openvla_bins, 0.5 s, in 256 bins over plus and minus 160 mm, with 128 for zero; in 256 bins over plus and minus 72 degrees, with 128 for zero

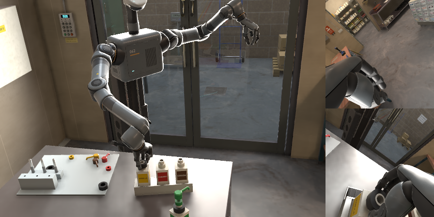R -92 246 1525, 6 90 44, 35 -43 84, 40, tips 17 16 124, 26 73 125, 6 71 125, -13 41 66. L 501 -377 1919, 7 90 44, -87 -16 46, 5, tips 17 -36 124, 24 -57 125, 6 -57 125, -13 -40 67. Base. Camera 1906, -7 -90 -43

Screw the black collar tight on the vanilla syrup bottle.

127 129 128 134 218 172 56 130 150 122 127 117 125 128 120 125 128 128 124 128 128 128 128 128 128 13 128 128 128 128 128 128 128 128 128 128 128 128 128 128 128
